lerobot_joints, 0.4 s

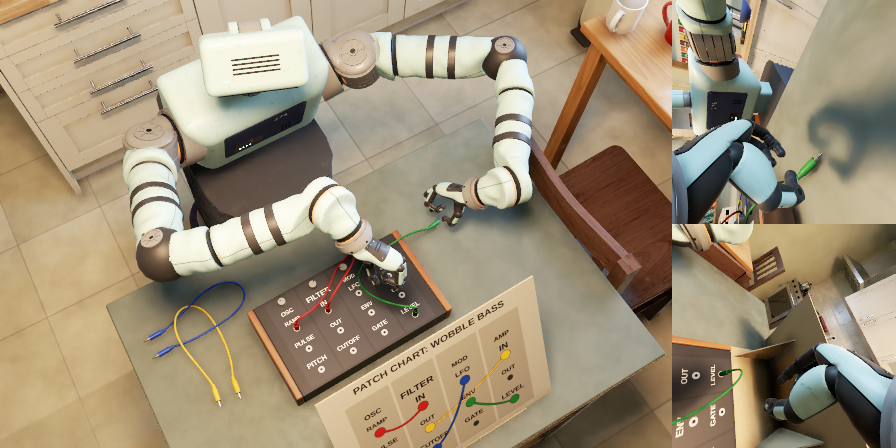R joints 123 45 -68 91 100 -88 60, 599 17 206, 25 -12 -96, 76 64 12, 12, tips 12 22 104, 13 57 106, 5 36 62. L joints 95 81 -73 98 -73 110 10, 471 225 43, 13 -43 -90, 96 28 0, 12, tips 14 -22 90, 14 -57 92, 6 -36 62. Torso joints 125. Base. Camera 988 -278 1414, -40 21 -89, 50 87 -2
{"right_j1.pos": 122.6, "right_j2.pos": 45.4, "right_j3.pos": -68.0, "right_j4.pos": 91.4, "right_j5.pos": 100.2, "right_j6.pos": -88.4, "right_j7.pos": 59.9, "right_grip.pos": 14, "right_thumb_x.pos": 12.4, "right_thumb_y.pos": 22.3, "right_thumb_z.pos": 104.0, "right_index_x.pos": 13.0, "right_index_y.pos": 56.8, "right_index_z.pos": 105.6, "right_middle_x.pos": 5.3, "right_middle_y.pos": 36.1, "right_middle_z.pos": 62.0, "left_j1.pos": 94.6, "left_j2.pos": 80.6, "left_j3.pos": -73.2, "left_j4.pos": 98.0, "left_j5.pos": -72.9, "left_j6.pos": 110.0, "left_j7.pos": 9.7, "left_grip.pos": 15, "left_thumb_x.pos": 14.1, "left_thumb_y.pos": -22.1, "left_thumb_z.pos": 90.4, "left_index_x.pos": 14.5, "left_index_y.pos": -56.7, "left_index_z.pos": 91.9, "left_middle_x.pos": 5.7, "left_middle_y.pos": -36.3, "left_middle_z.pos": 62.1, "t1.pos": 124.5, "forward.pos": 0.0, "left.pos": 0.0, "turn_left.pos": 0.0}

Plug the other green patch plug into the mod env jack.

{"right_j1.pos": 122.7, "right_j2.pos": 45.3, "right_j3.pos": -68.0, "right_j4.pos": 91.3, "right_j5.pos": 100.3, "right_j6.pos": -88.5, "right_j7.pos": 60.0, "right_grip.pos": 14, "right_thumb_x.pos": 12.1, "right_thumb_y.pos": 21.9, "right_thumb_z.pos": 104.1, "right_index_x.pos": 13.0, "right_index_y.pos": 56.9, "right_index_z.pos": 105.3, "right_middle_x.pos": 5.2, "right_middle_y.pos": 36.7, "right_middle_z.pos": 61.7, "left_j1.pos": 93.5, "left_j2.pos": 79.7, "left_j3.pos": -73.5, "left_j4.pos": 98.2, "left_j5.pos": -73.4, "left_j6.pos": 108.4, "left_j7.pos": 10.3, "left_grip.pos": 14, "left_thumb_x.pos": 14.1, "left_thumb_y.pos": -22.5, "left_thumb_z.pos": 89.9, "left_index_x.pos": 14.5, "left_index_y.pos": -56.8, "left_index_z.pos": 91.9, "left_middle_x.pos": 5.7, "left_middle_y.pos": -37.1, "left_middle_z.pos": 61.5, "t1.pos": 124.5, "forward.pos": 0.0, "left.pos": -0.2, "turn_left.pos": 0.0}
